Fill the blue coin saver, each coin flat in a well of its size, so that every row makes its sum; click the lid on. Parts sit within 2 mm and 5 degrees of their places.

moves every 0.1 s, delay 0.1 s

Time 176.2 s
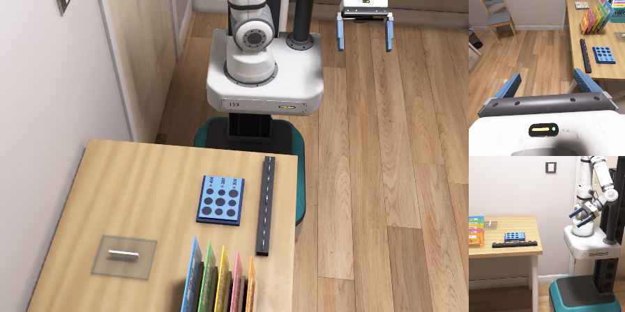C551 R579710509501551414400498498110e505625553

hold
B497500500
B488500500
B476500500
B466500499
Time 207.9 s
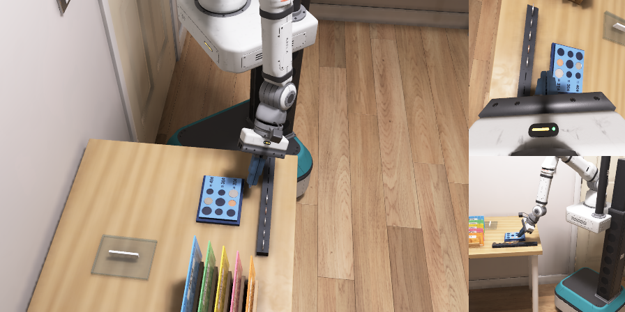C551 R508760443473580447407463492000e515626503

R482501500512495516500
R481501500513495516500
R481500499513494516500
R481501499513494515500
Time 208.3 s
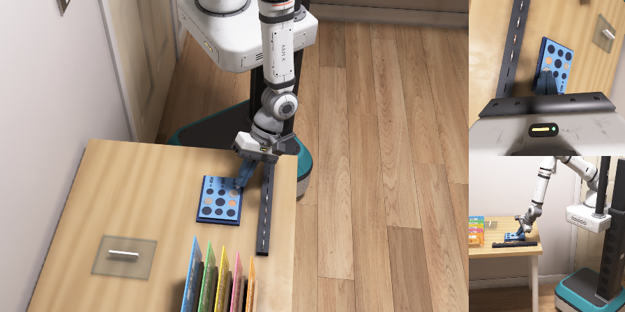C551 R500760442459581458418447478000e514628502

R480503499513494515500
R481507498511496513500
R484511497507497509500
R490511497503498505500
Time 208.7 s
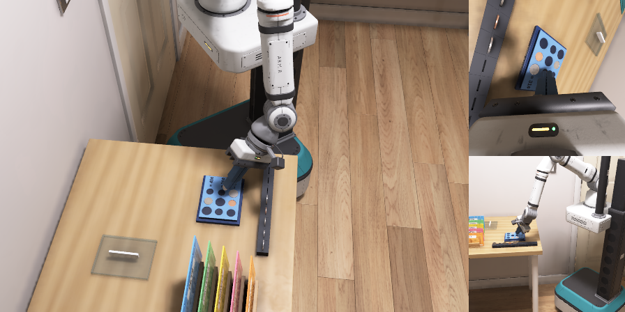C551 R493762442446578468431438463000e514632499

R495506498
hold
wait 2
R500502500
R499504500500500500510
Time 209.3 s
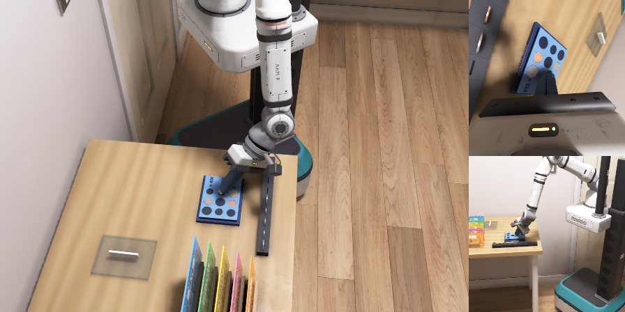C551 R491765441445577468433436462000e513636496

R499504500500500500507
hold
R500500500
hold
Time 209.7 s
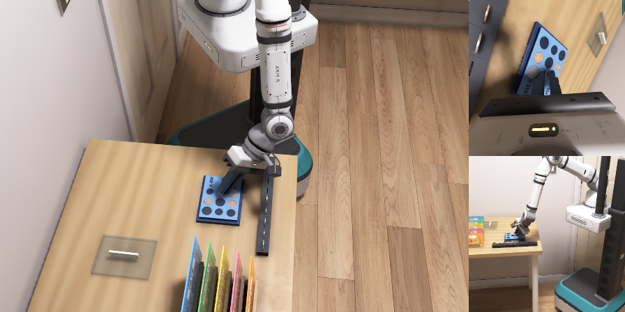C551 R490766441445577468433436462007e513637496

hold
hold
R503500502
R506499503500501499508
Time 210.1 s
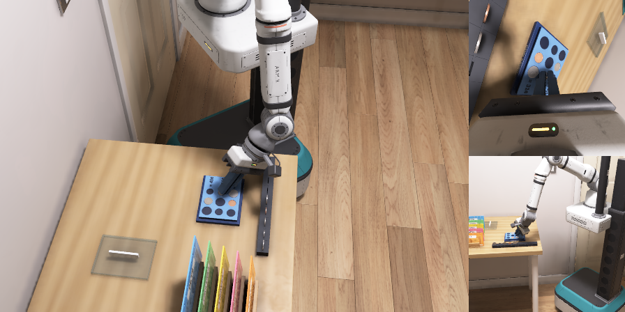C551 R490766441445577468433436462005e513637496

R511493505498501497500
R514487505495502494500
R516486504492503491500
R517489502489505487500
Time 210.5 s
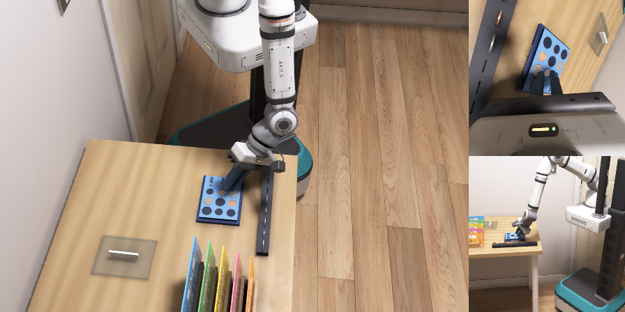C551 R494764442447578467430438465013e515634498

R517494499488505485500
R517496498488505485500
R516498497488505485500
R516499497487505485500
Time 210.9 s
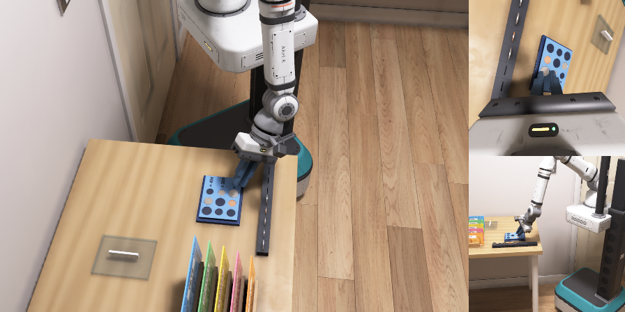C551 R501760442460581457417448478013e514628502

R516499497487506485500
R517498497487506485500
R517498497487505484500
R517499497487505484500
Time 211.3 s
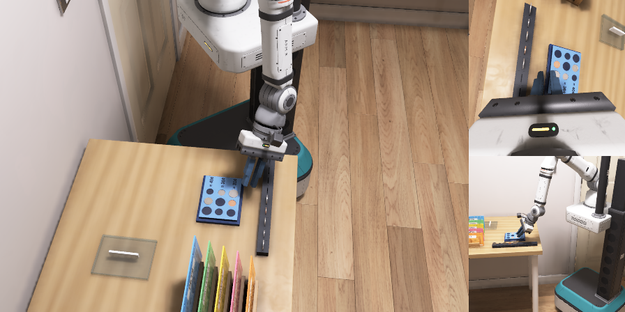C551 R508760441473579445407463493013e514627503

R516499497487505484500
R516500496487506485500
R516504494487505485500
R515508493488505486500
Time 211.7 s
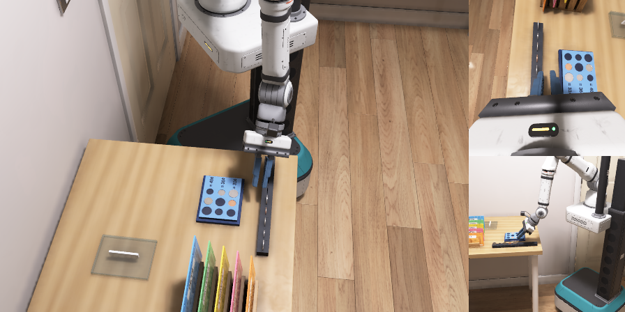C551 R514759440486573433401484504013e515628502

R510513492492503490500
R504514493496502495500
R501510495
hold
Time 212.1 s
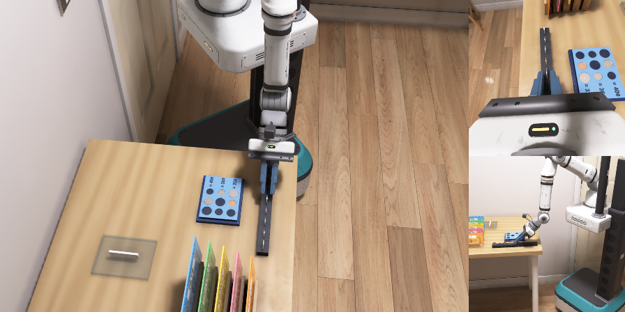C551 R519764437492566425400499509013e518635498

hold
hold
hold
R499500500500500500496
hold
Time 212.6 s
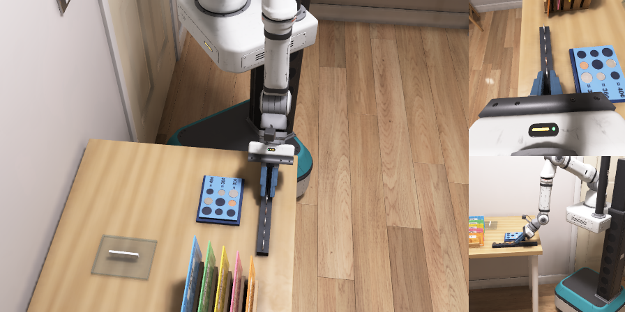C551 R519765436492566425400499510013e518636498

hold
hold
R500500500500500500493
hold
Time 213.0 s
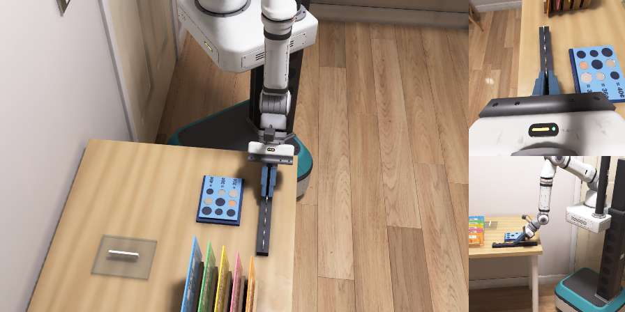C551 R519765436492566425400499510003e518636498

hold
hold
R500496500
R499489500501499502500
R496484500504499506500
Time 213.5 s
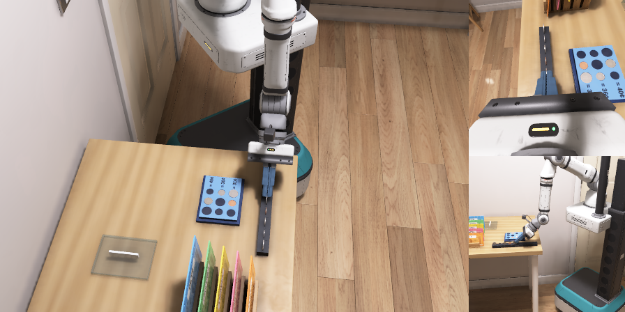C551 R519765436492566425400499510001e518636498

R491485500507498510500
R488490499510497513500
R485496500511496515500
R485499500511496516500
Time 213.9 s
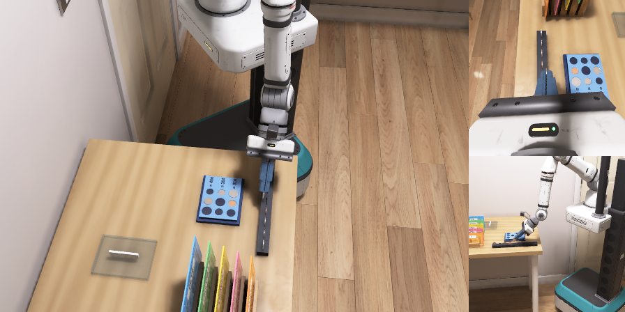C551 R515759436486571431401486506001e516629501

R484501500511496516500
R484501499511496515500
R484500499511496515500
R484500500510496515500
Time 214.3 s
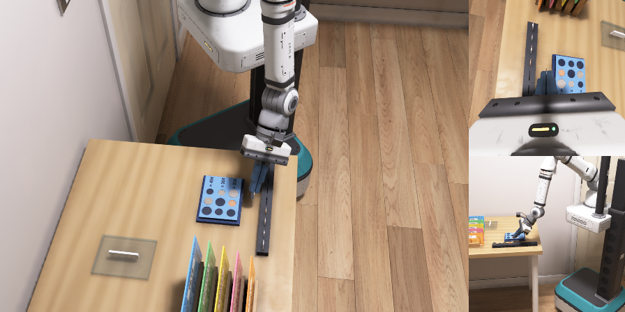C551 R509759436473576441406465498001e515629502

R484500500510496516500
R484501500511496516500
R484501500511497516500
R484500500511497516500
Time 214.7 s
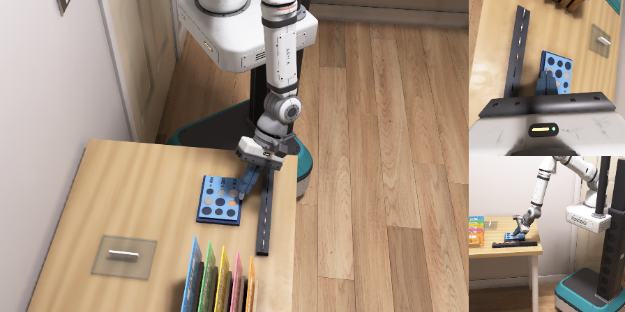C551 R502760436459577450416447487001e515630501

R484500500511496516500
R483502500511496515500
R482504499511496515500
R483507498509497513500
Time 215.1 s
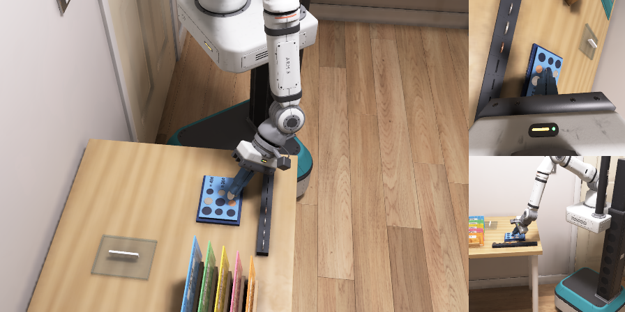C551 R496760436445573460430433474001e516634498

R486511497505498509500
R491510497502499504500
R496505498
hold
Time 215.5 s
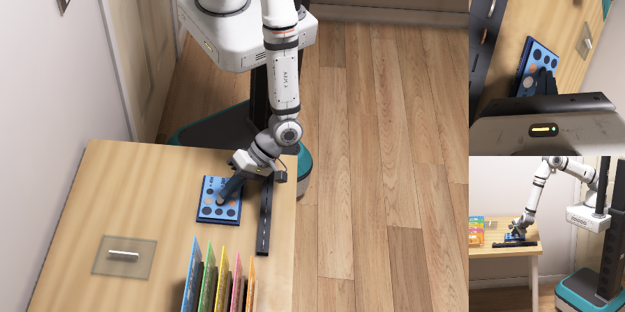C551 R490764435437569464440427466001e516641495

hold
R500500500
hold
R499502500
R499503500500500500510
